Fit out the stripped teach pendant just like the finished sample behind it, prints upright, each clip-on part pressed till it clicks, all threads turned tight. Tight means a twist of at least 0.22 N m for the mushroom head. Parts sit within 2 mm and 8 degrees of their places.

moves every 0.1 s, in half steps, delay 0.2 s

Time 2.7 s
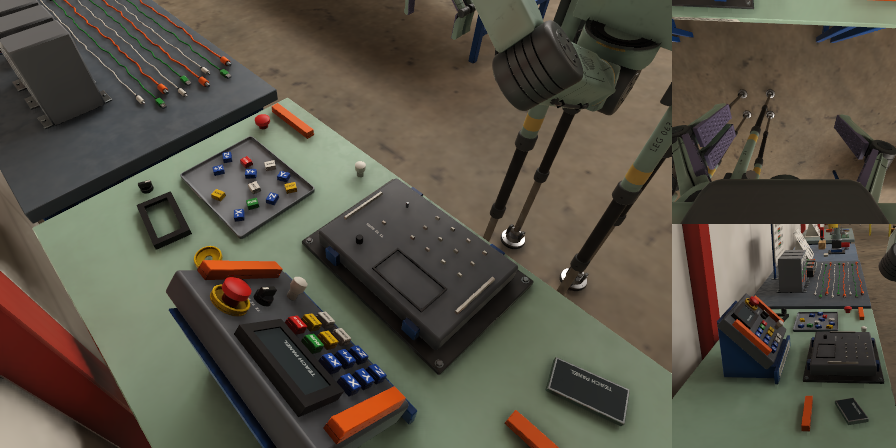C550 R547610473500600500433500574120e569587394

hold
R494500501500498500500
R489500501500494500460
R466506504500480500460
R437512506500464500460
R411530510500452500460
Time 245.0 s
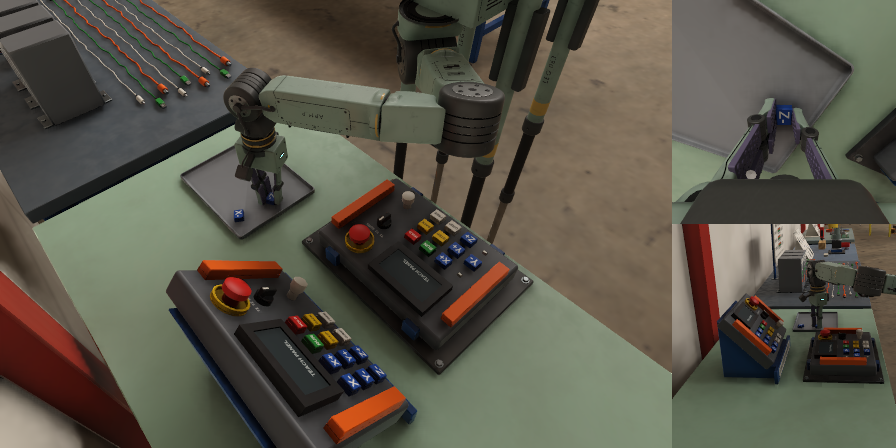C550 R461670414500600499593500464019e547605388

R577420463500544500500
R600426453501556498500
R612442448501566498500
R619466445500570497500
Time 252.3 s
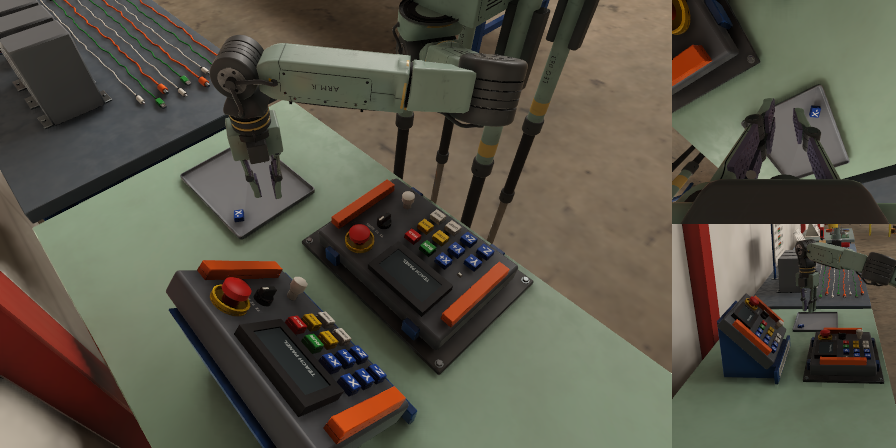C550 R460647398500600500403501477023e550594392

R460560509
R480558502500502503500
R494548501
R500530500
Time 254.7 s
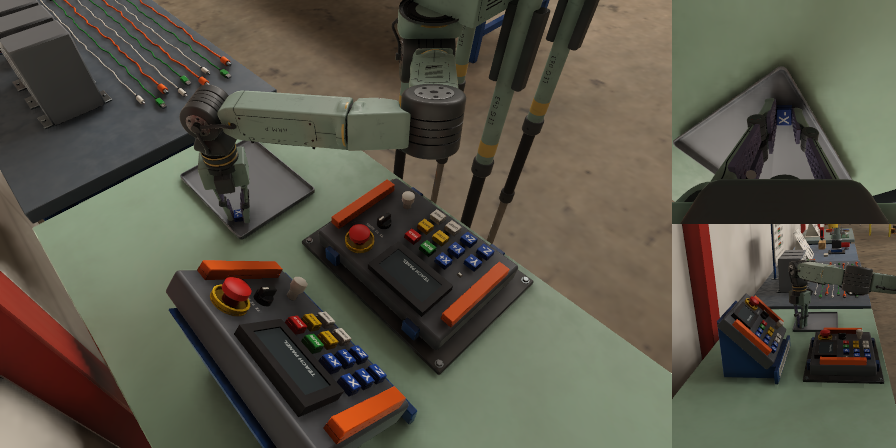C550 R445670403500600500401500485019e534606389

hold
R500482500
R503458500
R507432498500494500500
R516420492500484500500
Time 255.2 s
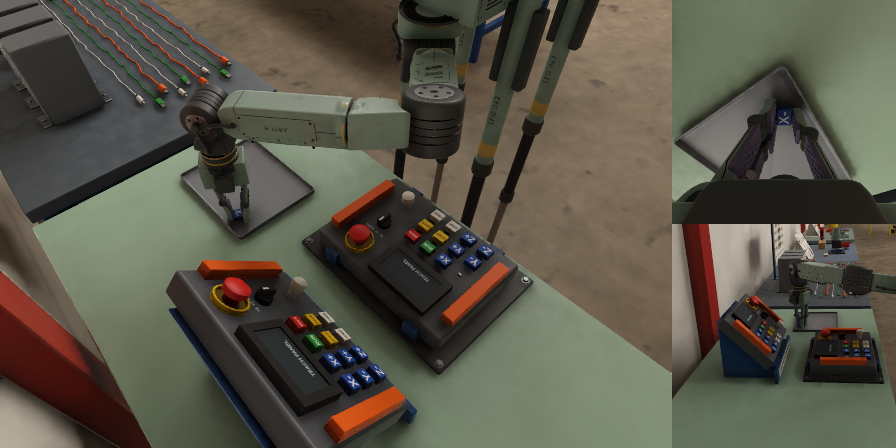C550 R445669403500600500401500485019e534605389

R539424482500460500500e539466508
R562442472500436500500e560484501
R582466463501418498500
R592488460501408498500e589498503
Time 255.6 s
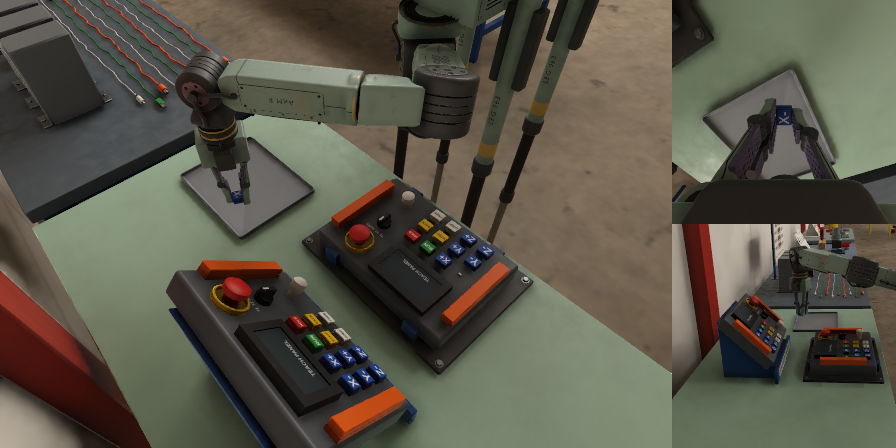C550 R449654401499600500404499471019e539598391

R597498457501400498500e595508505
R594502457501402498500e595498515
R598502455501400498500e596484527
R596500458500402500500e588506523
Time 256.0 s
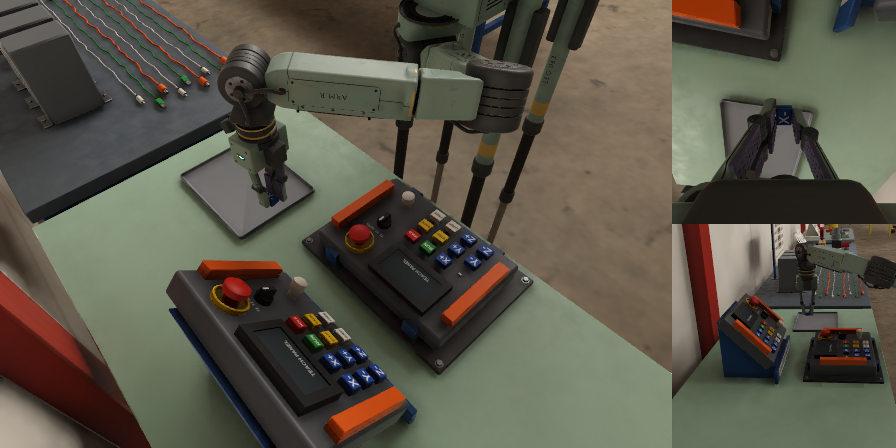C550 R465649394499600500436499423019e558597392

R596500458500402500500e584512525
R594502457501402498500e580498534
R597500457501400498500
R594500457500404497500e570506537
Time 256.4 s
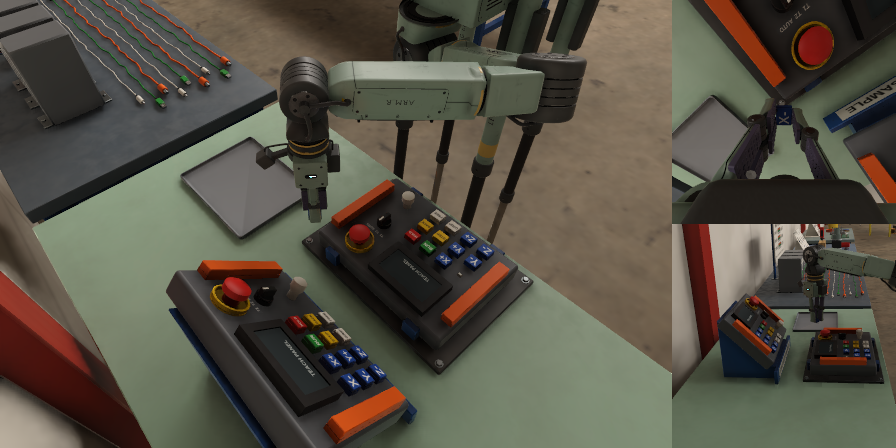C550 R489649384499600500515500401019e579597397

R594500457500404497500e564512535
R594500457500402500500
R596500458500402500500
R596500458501402498500e549502541
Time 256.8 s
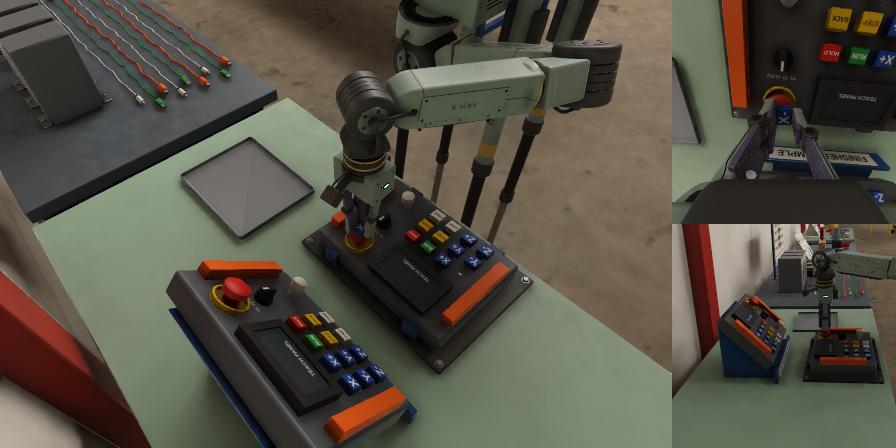C550 R511649374500600500578500438019e595597406

R594500457501402498500e543514533
R593500459498404499500e537502537
R582500463498414499500
R573500468498426499500
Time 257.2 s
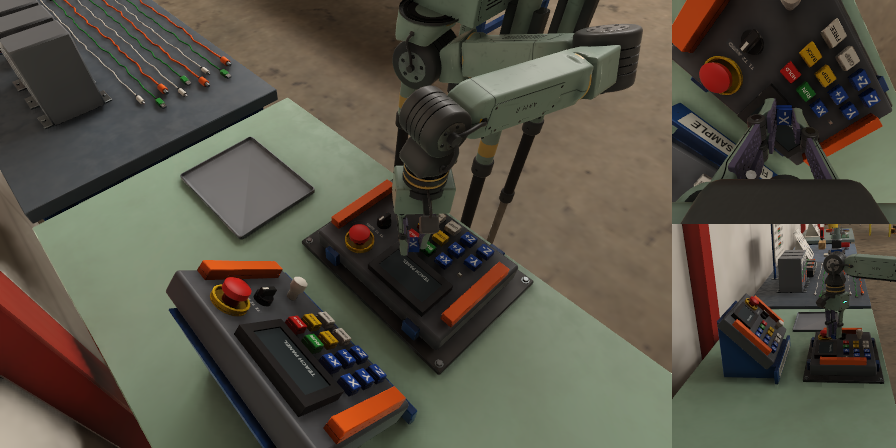C550 R529649366499600500600501499019e606597416

R551500477501448498500
R532500485500466500500
R516510492498484499500
R505522496498494499500
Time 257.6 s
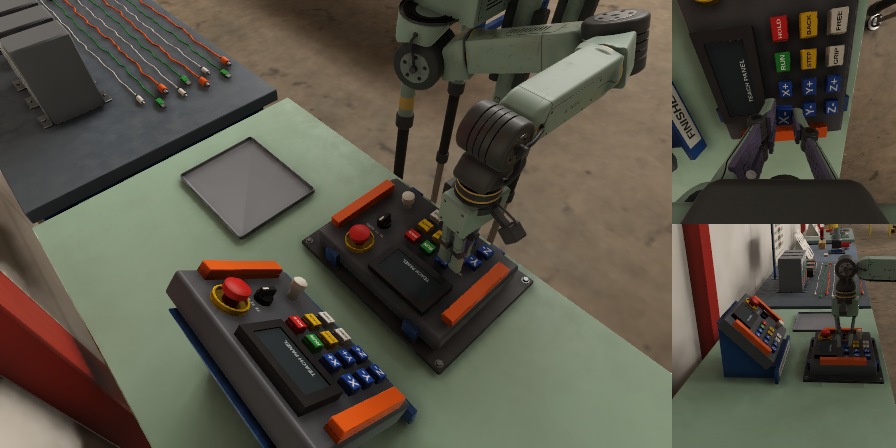C550 R547649358499600500581500559019e611595422

R500528500
R499528502
R500522500
R500512500
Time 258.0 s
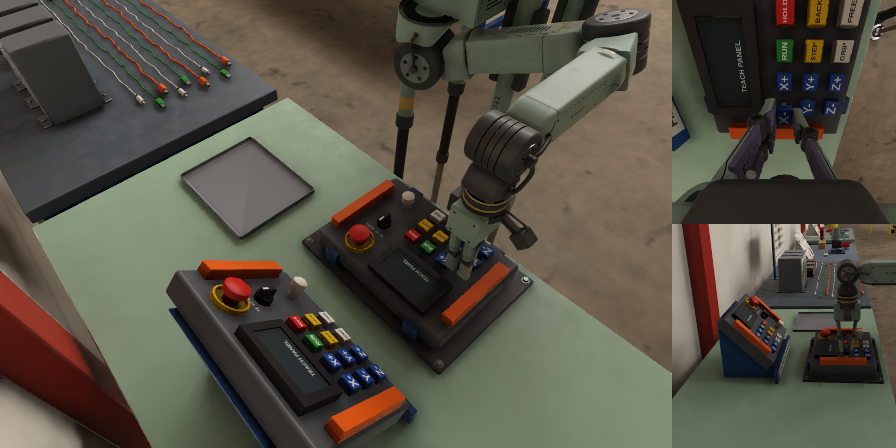C550 R549653357500600500576500565019e612596423

hold
hold
hold
R499504502
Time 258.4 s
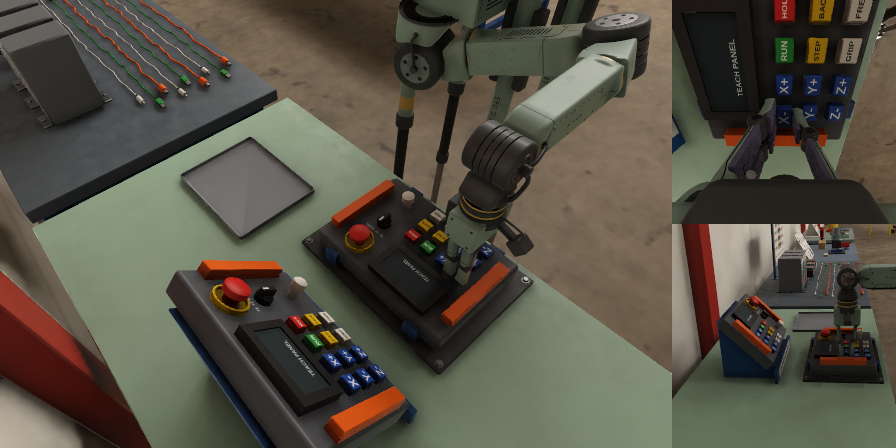C550 R549656357500600500576500565019e612597422

R499508502
R499510502
R500510500
R500512500
R498516499
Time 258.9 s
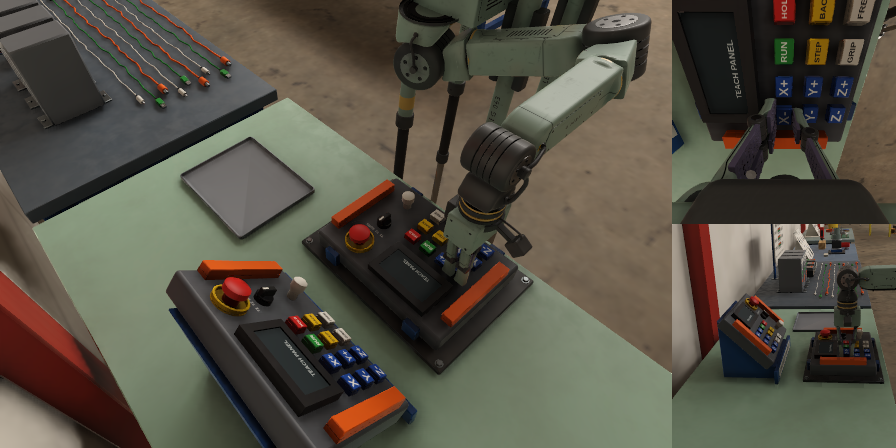C550 R549657357500600500576500565019e612598422

R498522499
R500528500
hold
hold
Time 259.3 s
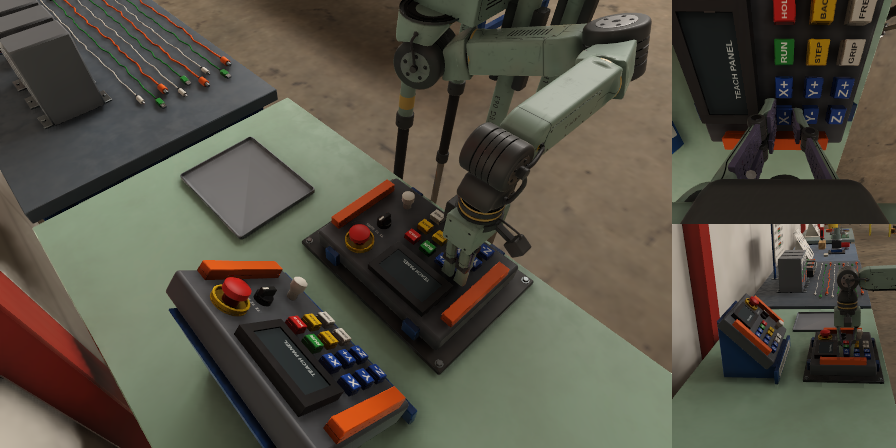C550 R549658357500600499576501565019e612598422

R498528499504502501500
hold
hold
R500522500
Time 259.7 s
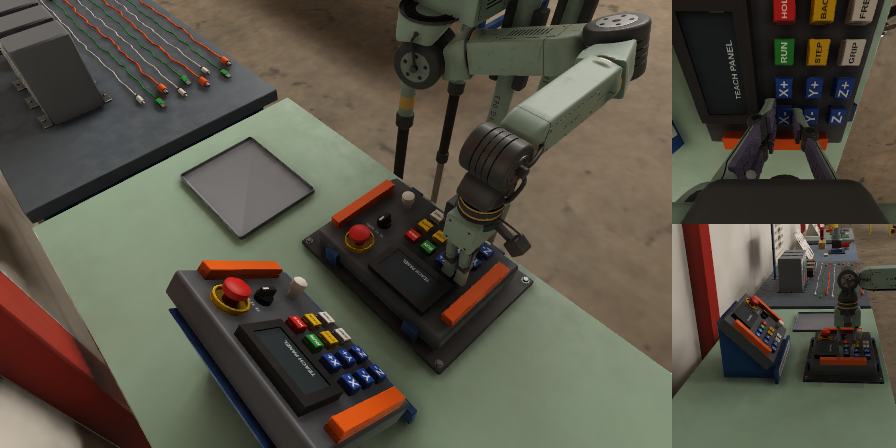C550 R549658357500600499576501565019e612598422

R500516500
R500508500
R500500500
R500492500
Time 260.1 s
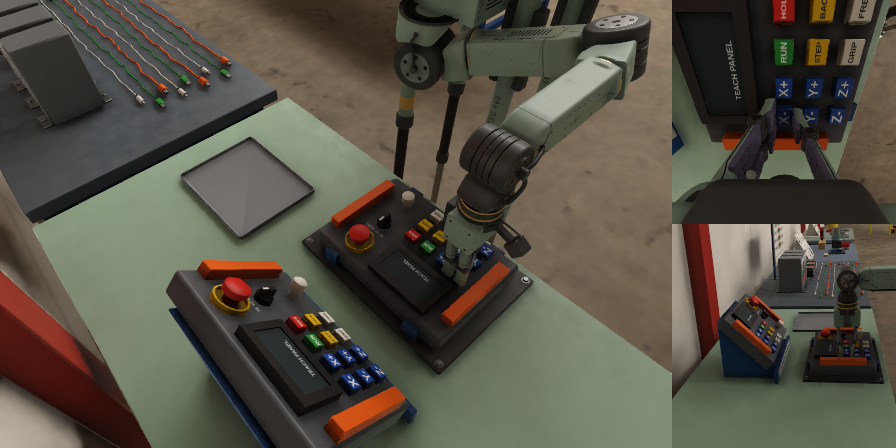C550 R549658357500600500576500565019e612598422

R500486500
hold
hold
hold
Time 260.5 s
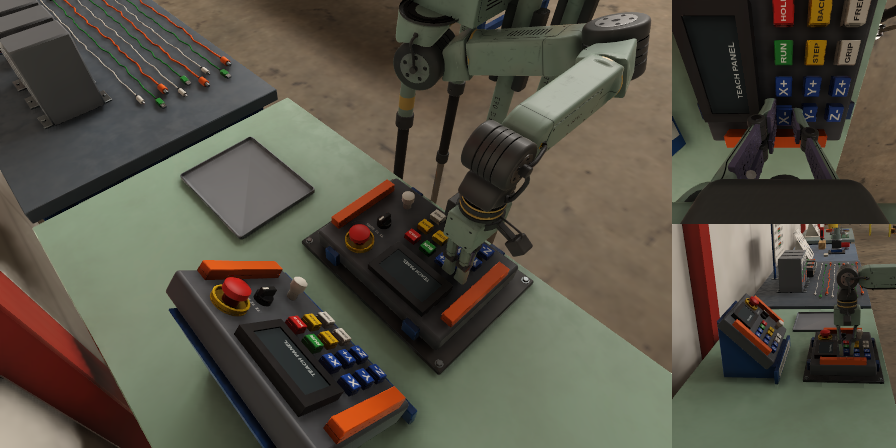C550 R549656357500600500576500565019e612598422

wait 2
R500504497
R501508496498498499500
R501512498
R500512500
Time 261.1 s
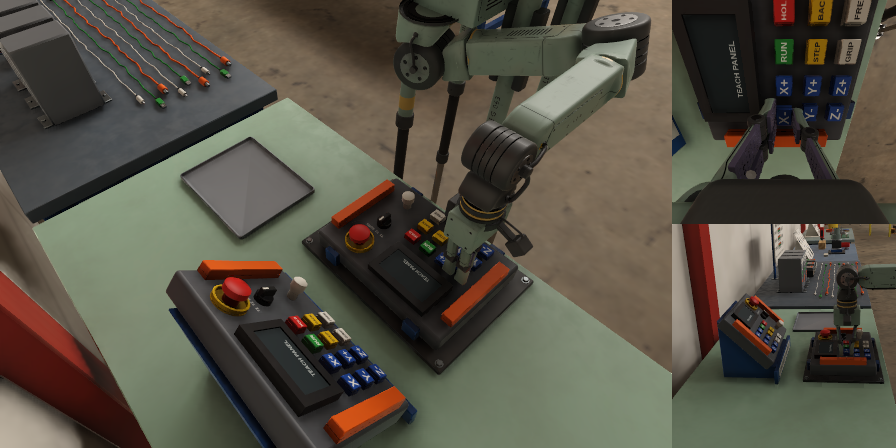C550 R549656357500600500576500565019e612597422

R500514500
R500516500
R500516500
R500520500
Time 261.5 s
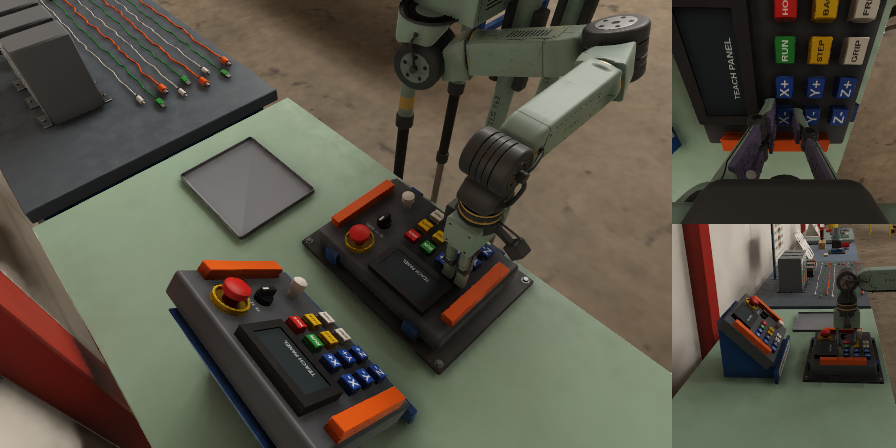C550 R549659357500600500576500565019e612598422

hold
R501520498
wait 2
R500508500
R500498500
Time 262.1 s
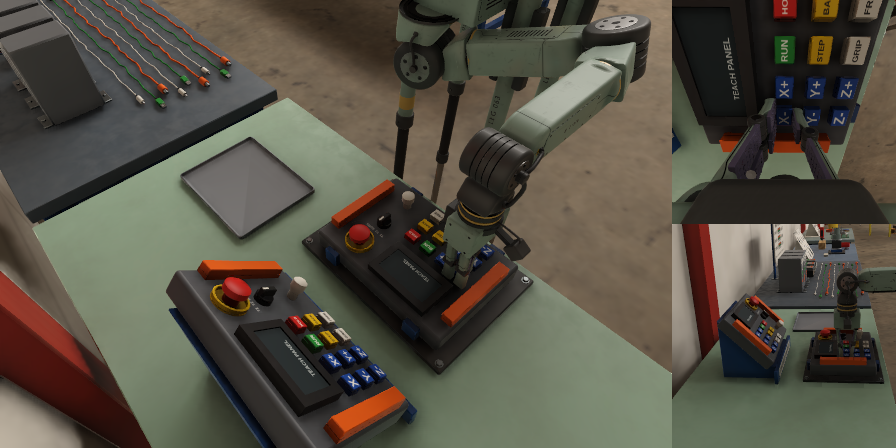C550 R549659357500600499576500565019e612599422

R500496500
hold
hold
R500500500
R500502500500500500510
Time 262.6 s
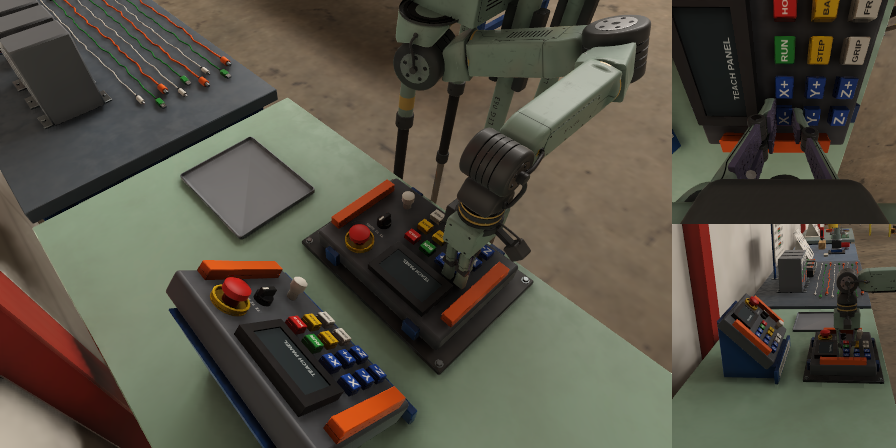C550 R549659357500600500576500565019e612598422

R500502500500500500504
hold
hold
hold
hold
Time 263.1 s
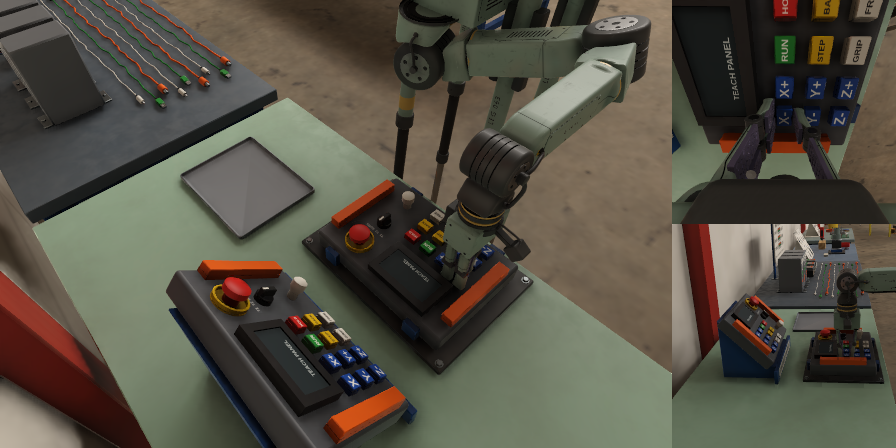C550 R549659357500600500576500565023e612599422

R500482500
R500458500
R499434502
R496418505500500500540e493482502
R491410511500500500540e495500494
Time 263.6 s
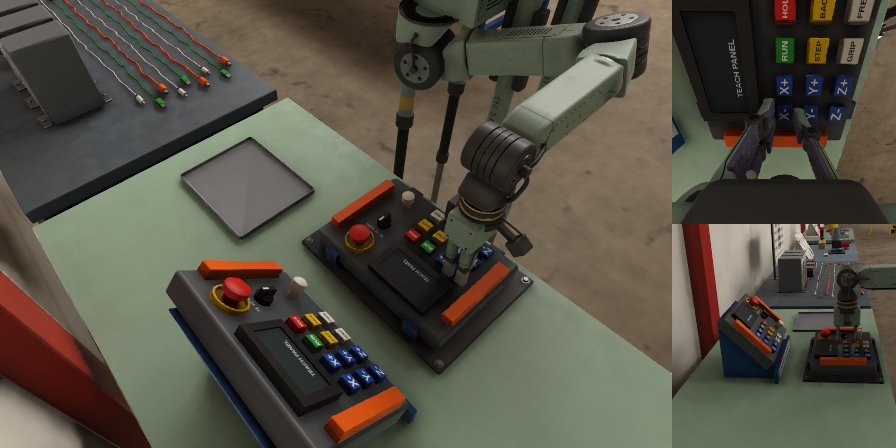C550 R549655357500600499576500565023e612597422

R488410519500500500540e493502492
R486414525500500500540e489494491
R483420528501500498540e487494487
R483444528503500500540e489492491
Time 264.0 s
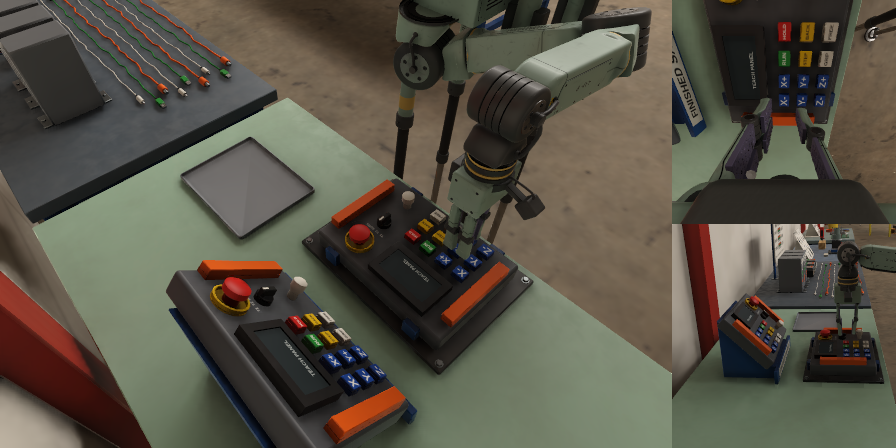C550 R548636359500600499576501565034e610594422

R482468526502500501540e493490499
R482488526500500500540e498494503
R483502525501500498540e500496503
R487508520501500498540
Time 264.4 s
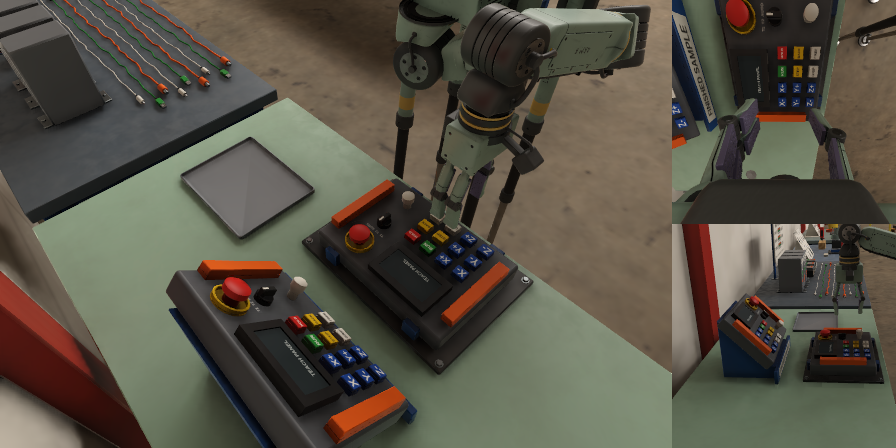C550 R544623365500600499576501565069e608592421

R491510515502500501533
R494506511
R498504503500500500500
hold
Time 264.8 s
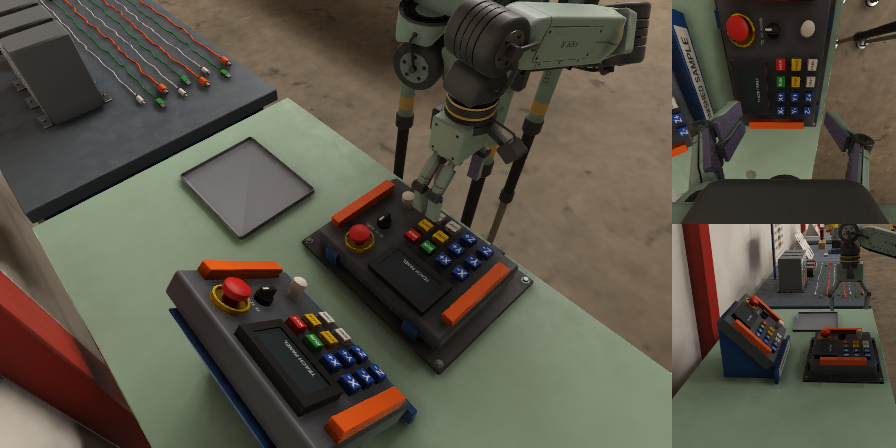C550 R541624370500600499576500565104e609592422

hold
R499500502
hold
R500500500
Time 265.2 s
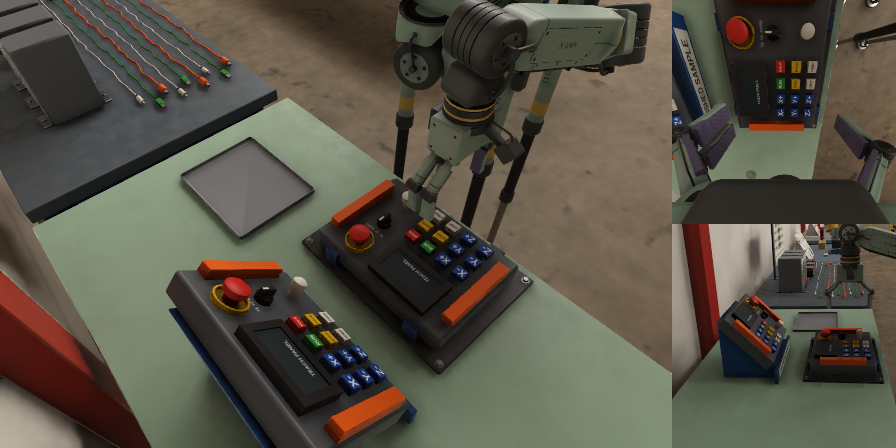C550 R541625370500600499576500565120e609592422

hold
hold
hold
hold
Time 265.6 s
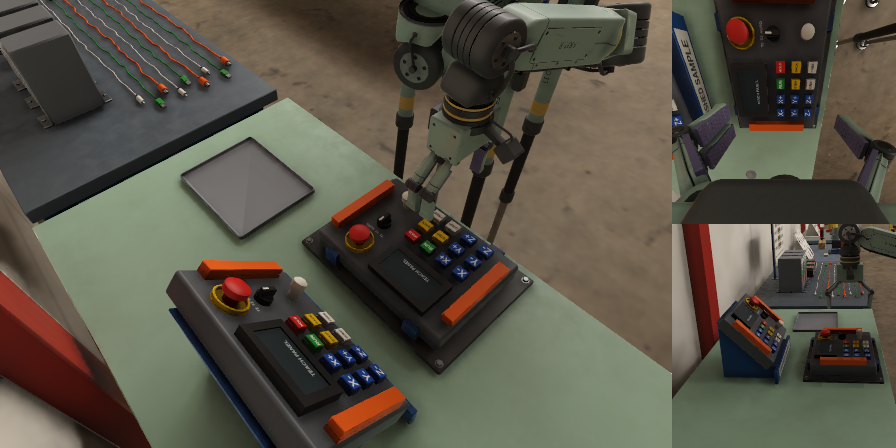C550 R541625370500600499576500565120e609592422

hold
hold
hold
hold
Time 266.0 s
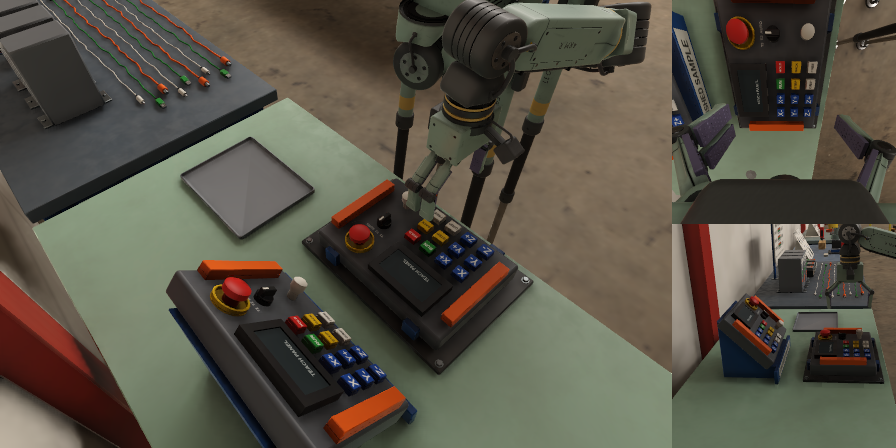C550 R541625370500600499576500565120e609592422

done
